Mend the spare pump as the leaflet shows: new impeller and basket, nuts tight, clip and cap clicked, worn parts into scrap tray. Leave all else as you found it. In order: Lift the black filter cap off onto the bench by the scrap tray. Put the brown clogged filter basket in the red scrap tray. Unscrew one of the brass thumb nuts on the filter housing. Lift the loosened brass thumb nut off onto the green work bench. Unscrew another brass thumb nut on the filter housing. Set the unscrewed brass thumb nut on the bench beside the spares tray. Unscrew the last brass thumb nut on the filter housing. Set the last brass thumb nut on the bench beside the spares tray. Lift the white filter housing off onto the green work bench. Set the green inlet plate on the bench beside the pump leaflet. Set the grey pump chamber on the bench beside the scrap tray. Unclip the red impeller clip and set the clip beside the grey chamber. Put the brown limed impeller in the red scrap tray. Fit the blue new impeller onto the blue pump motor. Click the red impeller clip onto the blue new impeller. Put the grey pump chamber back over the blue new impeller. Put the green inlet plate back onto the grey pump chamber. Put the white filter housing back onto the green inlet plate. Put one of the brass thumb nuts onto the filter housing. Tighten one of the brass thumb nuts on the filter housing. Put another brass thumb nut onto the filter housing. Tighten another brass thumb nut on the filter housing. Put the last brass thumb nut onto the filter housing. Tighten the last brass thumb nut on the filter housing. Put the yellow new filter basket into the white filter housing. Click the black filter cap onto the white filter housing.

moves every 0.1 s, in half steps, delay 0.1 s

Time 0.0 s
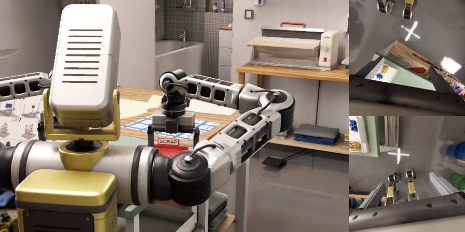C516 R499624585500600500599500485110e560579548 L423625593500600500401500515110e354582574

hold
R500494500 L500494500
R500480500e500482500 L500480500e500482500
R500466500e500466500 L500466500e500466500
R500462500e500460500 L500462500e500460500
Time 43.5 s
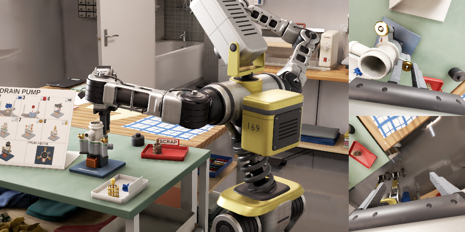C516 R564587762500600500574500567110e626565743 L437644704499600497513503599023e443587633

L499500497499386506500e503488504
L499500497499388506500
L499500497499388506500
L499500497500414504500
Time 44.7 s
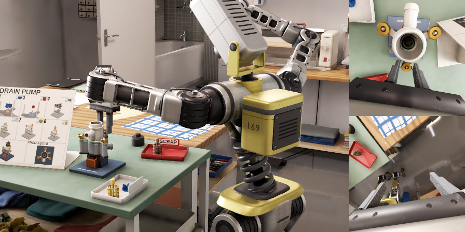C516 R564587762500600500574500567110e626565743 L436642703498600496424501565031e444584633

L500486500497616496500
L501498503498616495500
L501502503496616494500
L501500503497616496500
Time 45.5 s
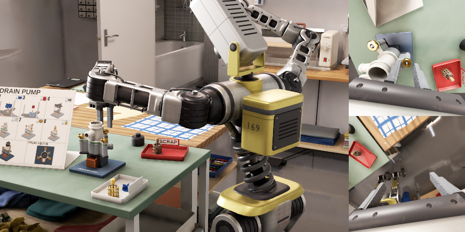C516 R564587762500600500574500567110e626565743 L437639704498600496570504571031e444585634

L500500500497616496500
L500500500497616496500
L500500500498616495500
L500500500498616495500
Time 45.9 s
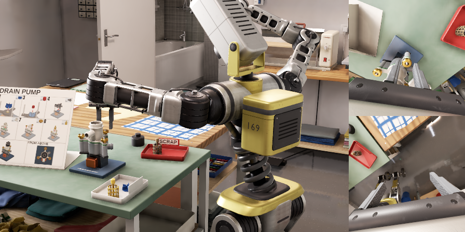C516 R564587762500600500574500567110e626565743 L437639704498600496598502480031e444586634

L498500499498616495500
L500500500497616496500
L500500500497616496500e501494503
L500500500495616496500
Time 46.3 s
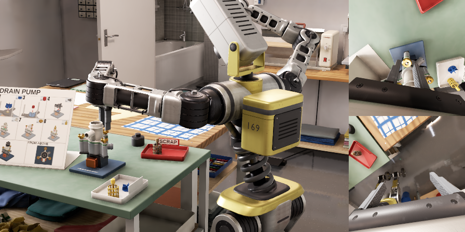C516 R564587762500600500574500567110e626565743 L437639704498600496547498412031e443587634

L500500500496616494500
L500502500498616495500
L500500500498616495500
L500500500497616496500
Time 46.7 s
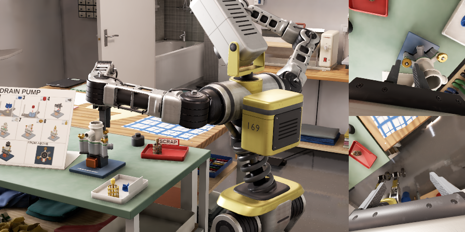C516 R564587762500600500574500567110e626565743 L437639704498600496462496407031e444587634

L499500497497616496500
L497508496498602495500
L498524499497580496500
L500528500499550497500
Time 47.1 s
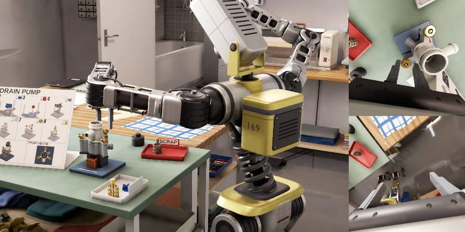C516 R564587762500600500574500567110e626565743 L436640703498600496407497463031e443588633

L502516501500522500500
L500502500500506500500
hold
hold
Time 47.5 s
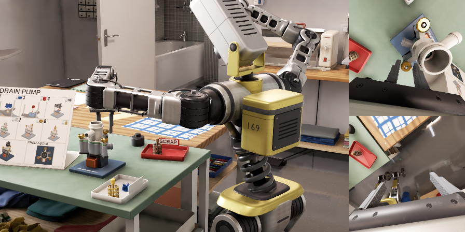C516 R564587762500600500574500567110e626565743 L436643703498600496402497479031e443590633

L500500500500498500469
hold
hold
hold
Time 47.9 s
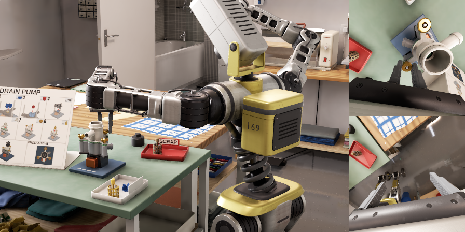C516 R565587762500600500574500567110e626565743 L437644703498600496402497478023e443590634

L498500499501474503500
L498500499500430504500
L498502499502400505500
L496502498501390507500e500494500
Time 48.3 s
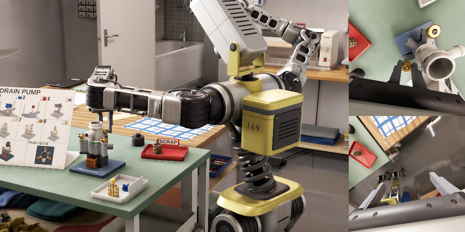C516 R564587762500600500574500567110e626565743 L437644703499600496416497446023e443590634

L496502498501388507500
L496502498500388509500
L496500498498388508500
L496500498499388506500
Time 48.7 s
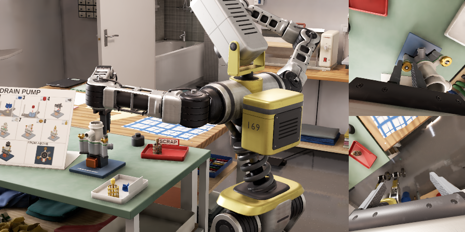C516 R565587762500600500574500567110e626565743 L437643704499600497474497404023e443590633

L496500498499388506500
L495500497499388506500e502492501
L495500496499388506500
L495500496501388507500
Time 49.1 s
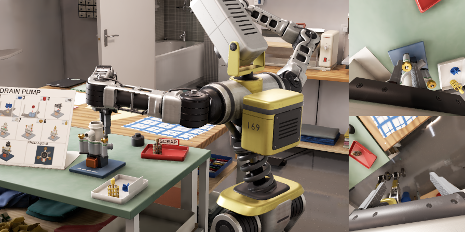C516 R565588762500600500574500567110e626565743 L437643704499600497563498423023e443589634

L497500496501388507500
L497500496501388507500
L497500496501388507500
L497500496501388507500
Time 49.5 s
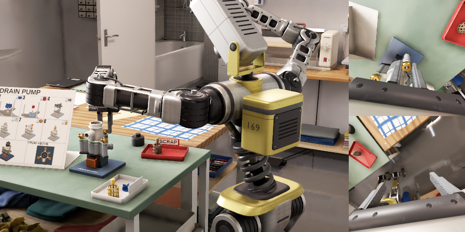C516 R564587762500600500574500567110e626565743 L437643704499600496600501496023e443589634

L497500496501388507500e501490503
L497500496501388507500
L497500496499388506500
L497500496499388506500
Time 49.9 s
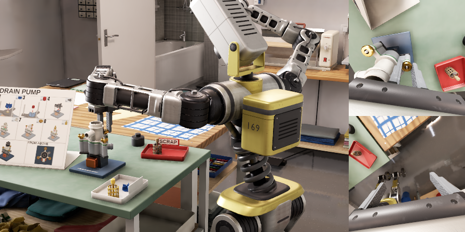C516 R564587762500600500574500567110e626565743 L436643704499600497569503572023e443587633

L499500497498388508500
L499500497498388508500
L499500497499388506500
L499500497499388506500
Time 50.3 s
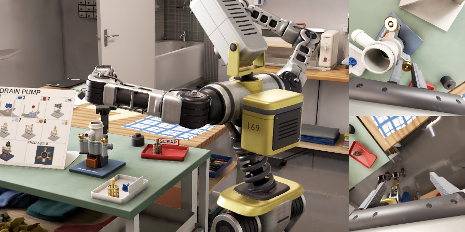C516 R564587762500600500574500567110e626565743 L436643704499600497502503600023e443587633

L499500497499388506500
L499500497500388504500e503486504
L499500497500414504500
L498500499501458503500
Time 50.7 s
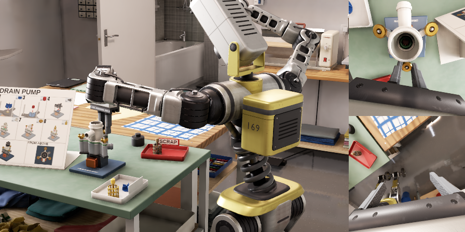C516 R564587762500600500574500567110e626565743 L436643704498600496421501561023e444586634

L498500499500490500510
L498500499500500500508
hold
hold
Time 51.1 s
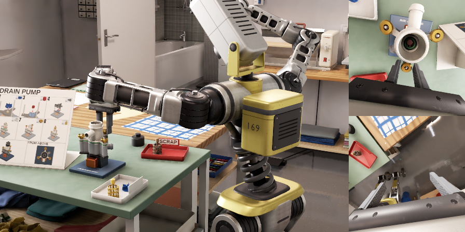C516 R564587762500600500574500567110e626565743 L436643703498600496415501553031e444585634

L500492500500526500500
L500476500499572497500
L500472500498606495500
L502486501498616495500
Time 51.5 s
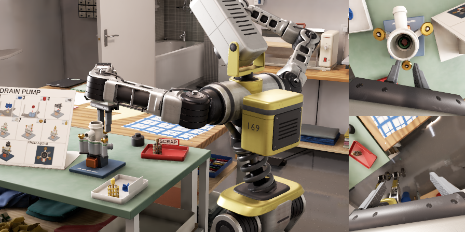C516 R564587762500600500574500567110e626565743 L436641703498600496431501572031e444584634

L501498503497616496500
L501500503497616496500
L501500503498616495500
L502500501498616495500
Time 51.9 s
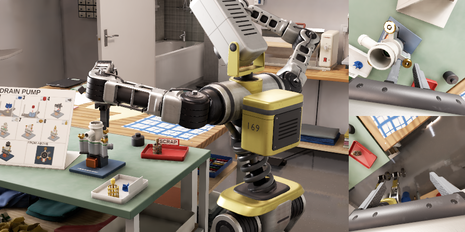C516 R564587762500600500574500567110e626565743 L436639704498600496512504599031e444585634

L500500500498616495500
L500500500498616495500
L498500499497616496500
L500500500497616496500
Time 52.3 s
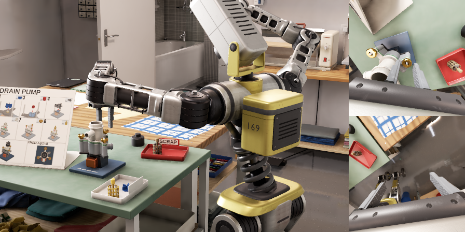C516 R564587762500600500574500567110e626565743 L436639704498600496589504545031e444586634

L500500500498616495500
L500500500498616495500
L500500500498616495500e500496500
L500500500498616495500
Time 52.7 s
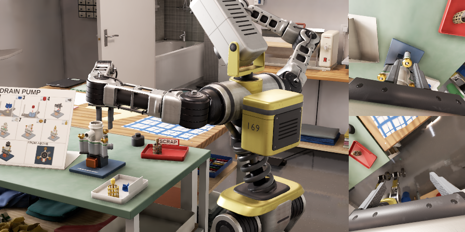C516 R564587762500600500574500567110e626565743 L436639704498600496591500460031e444587634

L500500500497616496500
L500502500497616496500
L500500500498616495500
L500500500496616494500
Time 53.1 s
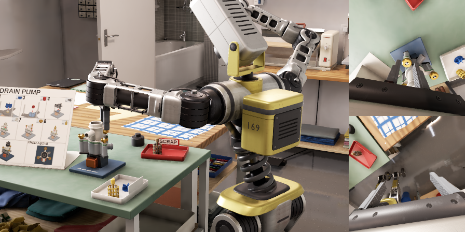C516 R564587762500600500574500567110e626565743 L437639704498600496527497404031e443587634

L500500500496616494500
L502500501498616495500
L500500500497616496500
L497500496497616496500
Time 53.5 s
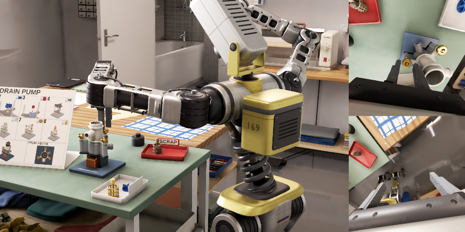C516 R564587762500600500574500567110e626565743 L437639704498600496443496418031e443588634

L497510496498602495500
L499524497497580496500
L500526500499550497500
L499518502501522498500
